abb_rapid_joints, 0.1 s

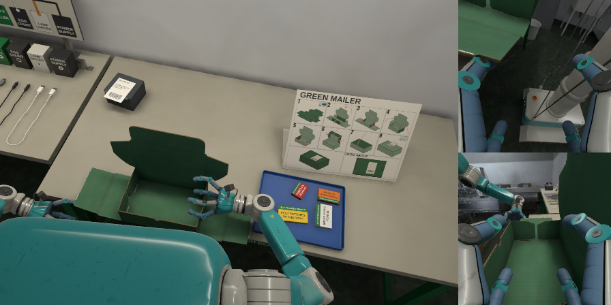R joints 13 32 -32 84 -49 57 -145, 397 -106 973, 11 99 -1, 68 -8 -73, 89, tips 0 -51 123, 50 0 123, 0 51 123, -51 0 123. L joints 11 42 -28 61 -63 82 -147, 328 294 836, -10 -91 -40, -52 -29 80, 112, tips 0 62 123, 63 0 123, 0 -63 123, -63 0 123. Torso joints 590. Base. Camera -133 -191 1983, 57 -1 -82, 7 -100 6
T_ROB_R: MoveAbsJ [13.2,32.0,-31.8,84.1,-49.1,57.3,-145.2], vmax, fine, tool0;
T_ROB_R: g_MoveTo 88.8;
T_ROB_R: Set_thumb [0.0,-50.9,123.2];
T_ROB_R: Set_index [50.3,0.0,123.3];
T_ROB_R: Set_middle [0.0,51.3,123.3];
T_ROB_R: Set_ring [-50.8,0.0,123.1];
T_ROB_L: MoveAbsJ [11.2,41.6,-27.8,61.1,-63.1,82.4,-147.1], vmax, fine, tool0;
T_ROB_L: g_MoveTo 111.6;
T_ROB_L: Set_thumb [0.0,62.5,123.0];
T_ROB_L: Set_index [62.5,0.0,123.2];
T_ROB_L: Set_middle [0.0,-62.5,123.2];
T_ROB_L: Set_ring [-63.1,0.0,123.0];
Set_torso [589.8];
Set_base [0.0,0.0,0.0];

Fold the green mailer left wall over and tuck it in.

T_ROB_R: MoveAbsJ [12.8,30.9,-31.7,81.3,-48.4,58.8,-146.5], vmax, fine, tool0;
T_ROB_R: g_MoveTo 102.2;
T_ROB_R: Set_thumb [0.0,-51.0,123.4];
T_ROB_R: Set_index [51.2,0.0,123.3];
T_ROB_R: Set_middle [0.0,65.1,120.4];
T_ROB_R: Set_ring [-60.0,0.0,121.3];
T_ROB_L: MoveAbsJ [9.5,43.7,-25.9,68.5,-61.1,82.3,-145.1], vmax, fine, tool0;
T_ROB_L: g_MoveTo 111.4;
T_ROB_L: Set_thumb [0.0,62.6,123.0];
T_ROB_L: Set_index [62.5,0.0,122.8];
T_ROB_L: Set_middle [0.0,-62.3,122.8];
T_ROB_L: Set_ring [-63.2,0.0,122.8];
